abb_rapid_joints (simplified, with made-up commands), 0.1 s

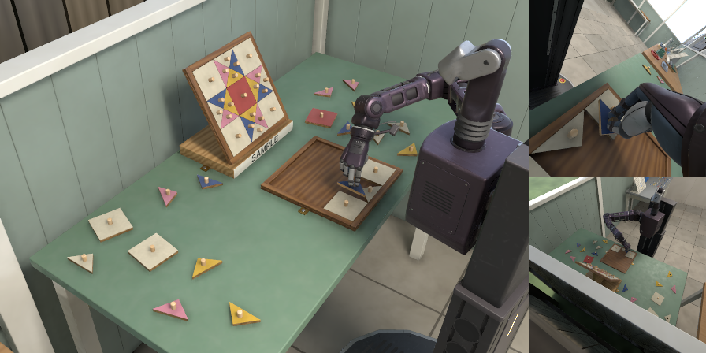R joints 82 52 -93 124 107 -57 -47, 339 -61 72, 0 1 -100, -36 93 1, 5, tips 13 28 104, 19 44 106, 6 47 105, -8 35 50, -18 34 45. Torso joints 594. Base. Camera -301 928 1011, 55 -55 -63, -70 -71 1
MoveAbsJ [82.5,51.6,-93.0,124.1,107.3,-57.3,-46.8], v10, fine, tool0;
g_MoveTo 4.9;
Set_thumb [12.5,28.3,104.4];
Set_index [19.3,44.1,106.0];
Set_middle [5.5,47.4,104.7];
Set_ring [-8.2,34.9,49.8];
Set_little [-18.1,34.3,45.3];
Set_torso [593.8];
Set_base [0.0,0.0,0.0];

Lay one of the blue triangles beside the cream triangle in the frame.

MoveAbsJ [80.7,52.5,-92.7,120.5,110.5,-60.9,-56.3], v150, fine, tool0;
g_MoveTo 0.0;
Set_thumb [14.8,34.9,102.5];
Set_index [19.6,43.7,104.9];
Set_middle [4.7,45.7,104.8];
Set_ring [-8.2,34.9,49.6];
Set_little [-17.9,34.3,45.2];
